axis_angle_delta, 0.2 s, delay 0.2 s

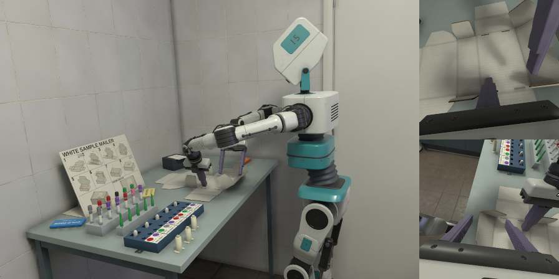R 385 199 86, -7 52 -85, 99 12 -1, 94. L 525 228 19, 8 -47 -88, -99 -12 -2, 0. Base. Camera -352 1555 559, 52 -83 -19, -85 -52 -6

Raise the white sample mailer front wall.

right position: 1.4 0.2 -4.1; rotation: -0.14 0.86 -0.49 0.5; gripper: 5.4
left position: -0.5 -0.1 -2.5; rotation: 0.47 0.87 -0.12 1.5
base: 0.0 0.0 0.0
